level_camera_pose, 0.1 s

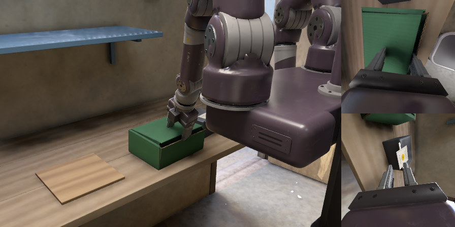R 223 443 1118, -67 47 57, -36 -88 31, 28. L 26 443 990, -13 89 43, 62 41 -66, 65. Base. Camera 538, 0 36 93, 100 0 0
R556611529433547557464412531028 L507611497487589543562541434065 B500500500

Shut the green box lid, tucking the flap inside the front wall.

R556611530433547557464412531028 L507614496487590541562540432068
